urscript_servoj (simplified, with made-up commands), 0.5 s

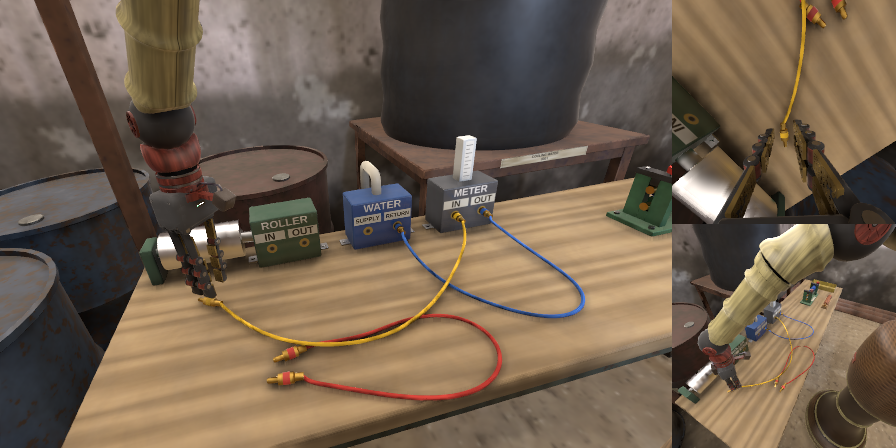R joints -30 56 25 57 0 41 -24, 661 367 908, 1 0 -100, -81 59 0, 31. Torso joints 419. Base. Camera 133 233 1260, 87 -17 -47, -22 -97 -7
servoj([-0.5255, 0.9718, 0.4440, 0.9925, 0.0008, 0.7175, -0.4165])
rq_move(195)
set_torso([0.419])
set_base([0.000, 0.000, 0.0000])

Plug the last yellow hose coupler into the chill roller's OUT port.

servoj([-0.5295, 1.0246, 0.4432, 0.9607, 0.0004, 0.7017, -0.4655])
set_base([0.000, 0.000, 0.0001])
